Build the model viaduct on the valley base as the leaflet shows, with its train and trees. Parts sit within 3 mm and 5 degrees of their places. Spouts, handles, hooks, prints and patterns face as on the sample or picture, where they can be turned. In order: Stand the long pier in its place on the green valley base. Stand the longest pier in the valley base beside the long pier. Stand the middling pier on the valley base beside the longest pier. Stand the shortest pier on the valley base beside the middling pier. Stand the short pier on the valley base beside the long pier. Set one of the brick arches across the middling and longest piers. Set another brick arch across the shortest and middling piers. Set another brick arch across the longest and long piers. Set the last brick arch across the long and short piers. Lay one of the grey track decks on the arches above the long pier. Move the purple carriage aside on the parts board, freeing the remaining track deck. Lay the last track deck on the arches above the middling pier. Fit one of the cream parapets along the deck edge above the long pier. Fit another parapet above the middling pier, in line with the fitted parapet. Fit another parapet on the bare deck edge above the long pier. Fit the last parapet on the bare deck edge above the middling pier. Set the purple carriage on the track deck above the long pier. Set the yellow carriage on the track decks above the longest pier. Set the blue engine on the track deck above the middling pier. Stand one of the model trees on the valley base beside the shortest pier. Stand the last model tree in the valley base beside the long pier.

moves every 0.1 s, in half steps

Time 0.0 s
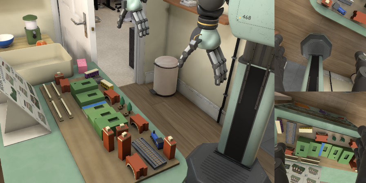C532 R497599543501600500577499436126t500425645i523574647m500574647r477574647e537503603 L555598442500600500423500564126t500576645i523426647m500426647r477426647e630514442

R504498501 L504498501
R503494500 L504494501
R503482500e496484495 L503482500e496488502
R504466501e496468495 L503468500e496470502
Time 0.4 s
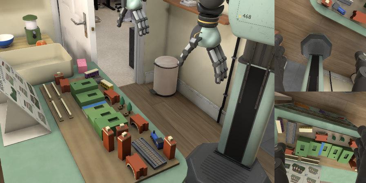C532 R497597542501600500577499436126t500425645i523574647m500574647r477574647e537502603 L555595442500600500423500564126t500576645i523426647m500426647r477426647e630513443

R504452501e498456496 L504454501e495458504
R504444501e501454496 L506446502e495456506
R503446502e501454496 L504446501e495456506
R503454502e496458495 L503454500e495460504
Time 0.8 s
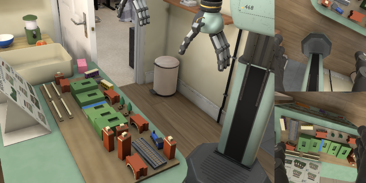C532 R497586543501600500577499436126t500425645i523574647m500574647r477574647e538492603 L555585442500600500423500564126t500576645i523426647m500426647r477426647e630503443

R503458500e496458495 L503458500e495460504
R503460500e496458495 L503460500e496462502
R504456501e496458495 L504458501e496462502
R504456501e496458495 L504456501e496460502
